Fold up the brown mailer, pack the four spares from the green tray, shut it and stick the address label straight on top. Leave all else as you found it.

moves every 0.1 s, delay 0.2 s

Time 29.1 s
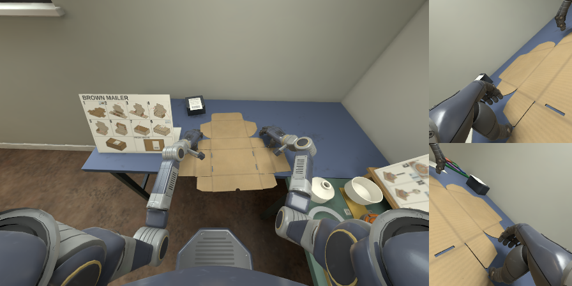C553 R571656375484593534460462584057t514510624i521582625m504582625r488583622l473585609e564630267 L480657370512592536470538413055t515488624i521418626m504418625r488417622l472415609e453633254 E500553

hold
hold
R496504497t504495500 L497504496
R493504496 L494504494499499500500t501511500
R489504495 L491504492
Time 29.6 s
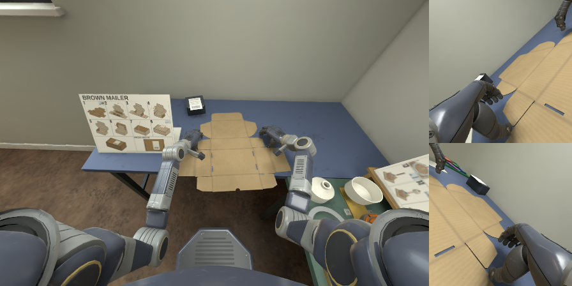C553 R571656375485593534461462584057t514510624i521582625m504582625r488583622l473585609e564630267 L480657370512592536470538413054t515487624i521418626m504418625r488417622l472415609e453633254 E500553

R487504494 L489504491t500512499
R485504493500499501500t506496500 L487504491t499511499
R485504494t507497500 L487504492t498511499
R485504494t507498500 L487504492500499500500t497510500
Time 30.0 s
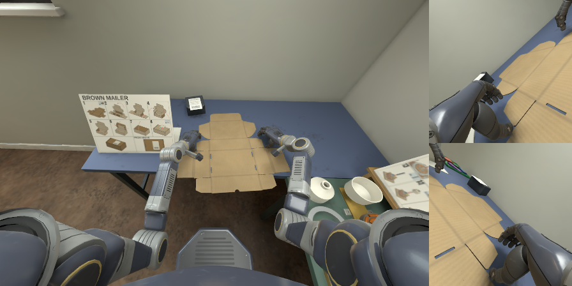C553 R569656374485593534460462584058t513509624i521582625m504582625r488583622l473585609e563630265 L477657368512593536471538412055t517488624i521418626m504418625r488417622l472415609e452634252 E500553

R486504494500499500500t507497500 L488504491t496508500
R486504492 L489504492t496506500
R487504491t509498501 L489504493t496506500
R490504490499501501500t510498501 L492505495499502500500t496506500
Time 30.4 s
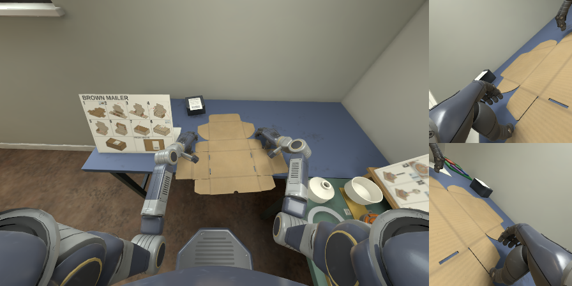C553 R564656372485593535460462583057t512510624i521582625m504582625r488583622l473585609e561631263 L472657366512592536472538412056t518489624i521418626m504418625r488417622l472415609e451634249 E500553

R494505488499503501500t510497501 L495505496499503500500t495506500
R496505486500503501500t511496501 L497505497500503501500
R496505485500503501500 L498506497500503501500
R496505487499502501500t510492500 L498506497500503501500
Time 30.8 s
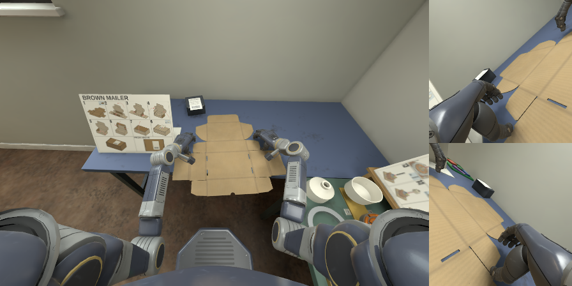C553 R562657369486593535461463584054t513513624i521582625m504582625r488583622l473585609e559632259 L470657364513593535470538412055t516488624i521418626m504418625r488417622l472415609e451634248 E500553

R496505491499502501500t508491500 L497506497500502500500t495507500
R497505494t508490500 Lt496507500
Rt507488500 L498506498
Rt507487500
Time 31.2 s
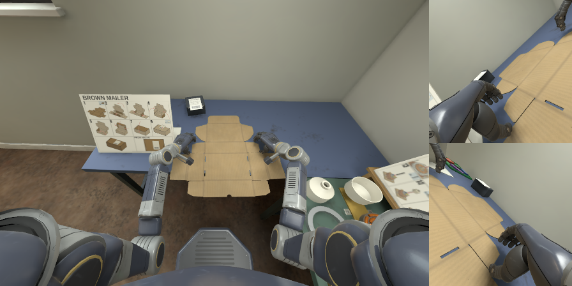C553 R562657365487593536465462586051t516516624i521582625m504582625r488583622l473585609e558633254 L470657364514593535466538414054t515488624i521418626m504418625r488417622l472415609e451634249 E500553

Rt507486500
Rt506485500
R497503498t506484500 L499504499
R498501499t506483500 L499501499
R500496501t505483500 L500494502
R503490504t504485499 L500487505
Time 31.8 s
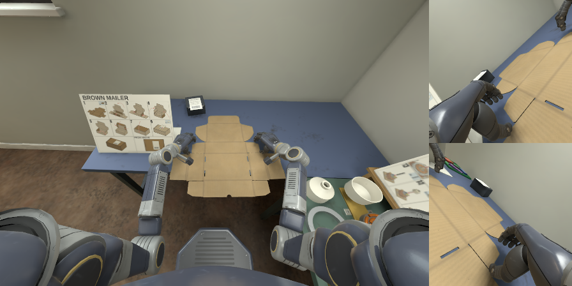C553 R562657365487592536465462586052t517515624i521582625m504582625r488583622l473585609e558633254 L470657364514593535466537414055t515488624i521418626m504418625r488417622l472415609e451634249 E500553

R505486507500499500500t501490499 L500484506t501501500
R506485508t497501500 L500486505t503496500
R504491505t495510501 L500492503500499500500t503495500
R501496501t495511500
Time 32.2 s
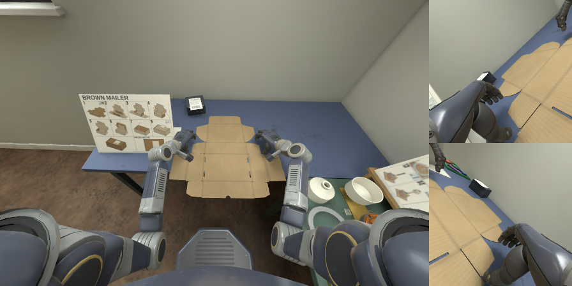C553 R563653367486593535464463586068t521499624i521582625m504582625r488583622l473585609e559633257 L470653366514593535466537414061t512494624i521418626m504418625r488417622l472415609e452634251 E500553

Rt497509500 L500499499
Rt498504500
B499500500
B490501499
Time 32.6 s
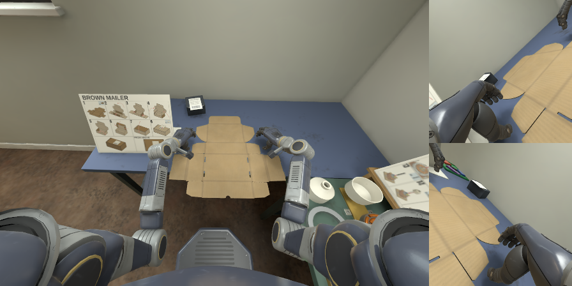C553 R564651368486593535464463586059t516509624i521582625m504582625r488583622l473585609e560632259 L470651367514593535467537413056t514489624i521418626m504418625r488417622l472415609e452633253 E500553

B476504498
B463506498
B458506498
B464505498
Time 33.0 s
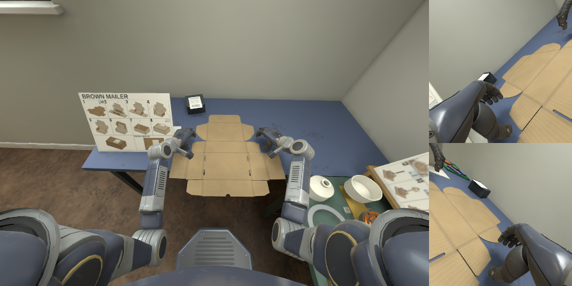C553 R564652367486593534464463586056t515511625i521582625m504582625r488583622l473585609e559632256 L470651366513593534467537413056t514489624i521418626m504418625r488417622l472415609e451633250 E500553

B480503499
hold
hold
hold
